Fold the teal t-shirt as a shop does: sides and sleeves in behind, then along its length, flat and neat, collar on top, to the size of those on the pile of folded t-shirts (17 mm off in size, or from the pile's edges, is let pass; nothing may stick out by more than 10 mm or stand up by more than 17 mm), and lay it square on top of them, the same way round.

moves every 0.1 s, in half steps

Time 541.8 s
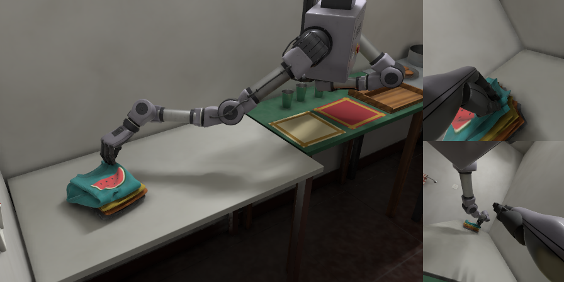C530 R582678653443565449437426476029t555604574i530643597m505654602r480644598l456622585e693659652 L406695547480597486581525554000t515463625i521449626m505448627r489452622l472452609e517659571

L504500504500504500500
L504500504
hold
L502502504
hold
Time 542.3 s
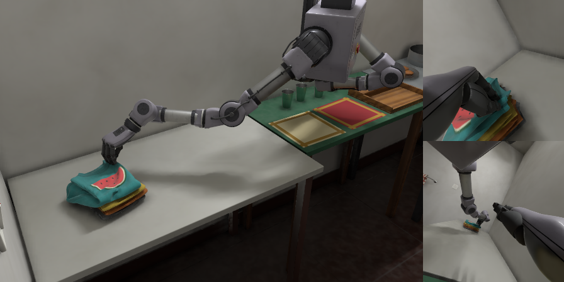C530 R582678653443565449437426476029t555604574i530643597m505654602r480644598l456622585e693659652 L406695547479597487581525553000t515463625i521449626m505448627r489452622l472452609e518661570

L502500502500502500500
hold
hold
hold
L498500500t506458477i498524487m500514492l500499500
L498502500t503473487i499510495m500505495r499493501l499495501
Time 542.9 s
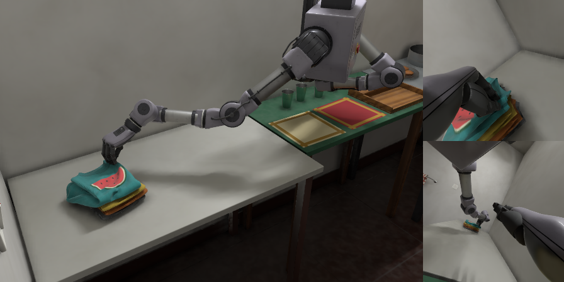C530 R582678653443565449437426476029t555604574i530643597m505654602r480644598l456622585e693659652 L406695547479597487582525552000t515463625i521448626m505448627r489452622l472451609e518661569

L502502502t501498497i501494499m500491498r498482502l497485501
L506502504t500513500i502484500m500484499r498479501l495478501
L508500505t500516500i502484499m500486499r499488499l497485499
L506498506t500515501i501486499m500489500r499493498
L506496506t500506500i500495500m500496500l500498499
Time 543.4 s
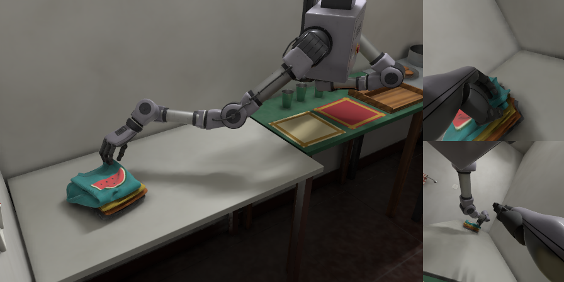C530 R582678653443565449437426476029t555604574i530643597m505654602r480644598l456622585e693659652 L408695549479597487582525552032t515476624i523430625m505430625r487432622l467431609e519662569

L508496505t500501500i500499500m500499500
L508492505t500499500i500502500m500501500
L506490504
L504486502i500501500
L502480502
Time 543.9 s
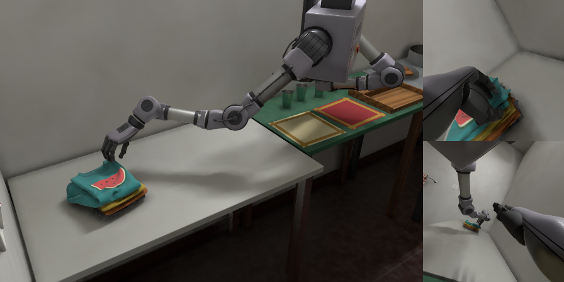C530 R582678653443565449437426476029t555604574i530643597m505654602r480644598l456622585e693659652 L409693550479597487582525552030t515476624i522431625m505431625r487430622l467430609e521664568

L500472502
L500466500
L500464500
L500464500
L500468498500504496500
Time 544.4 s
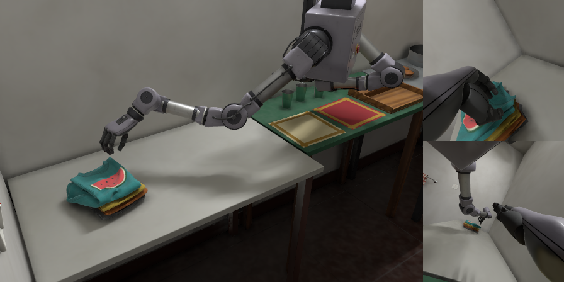C530 R582678653443565449437426476029t555604574i530643597m505654602r480644598l456622585e693659652 L410684550479597487582524552030t515476624i522431625m505431625r487430622l467430609e520662567

L500472498498508494500
L502476494495510492500
L501480490495512492500
L503480486497514490500
L505480482497514490500
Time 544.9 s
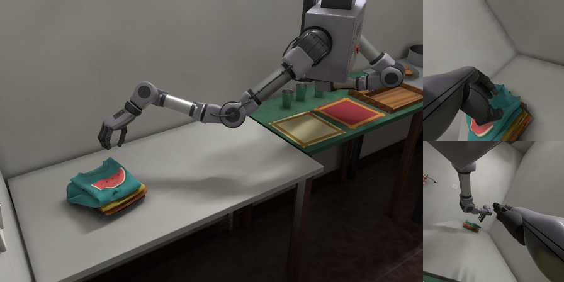C530 R582678653443565449437426476029t555604574i530643597m505654602r480644598l456622585e693659652 L410678547485598486589519542030t515476624i522431625m505431625r487430622l467430609e518659565

L506480476495512490500
L508482469495512490500
L510484465495514490500
L509484461495514490500
L511488457495514490500
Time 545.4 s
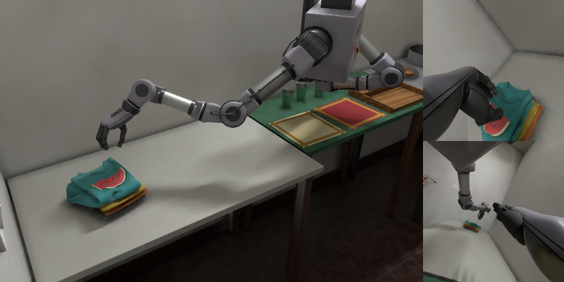C530 R582678653443565449437426476029t555604574i530643597m505654602r480644598l456622585e693659652 L413674539492598483594513530030t515476624i522431625m505431625r487430622l467430609e518655558

L513488455495512492500
L513490453495512492500
L515490449497512492500
L515494447497512490500
L515496449495512492500
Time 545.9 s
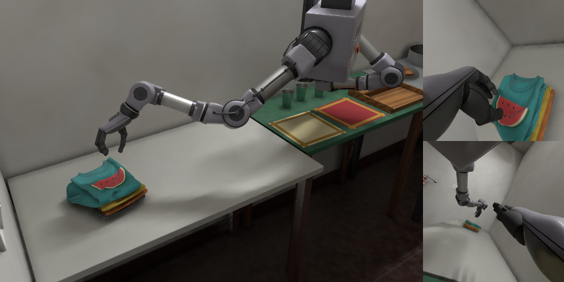C530 R582678653443565449437426476029t555604574i530643597m505654602r480644598l456622585e693659652 L417672526497598480598507519030t515476624i522431625m505431625r487430622l467430609e519651548

L515496451495510492500
L513496455498510494500
L511498457498508494500
L511500461498506494500
L506500476
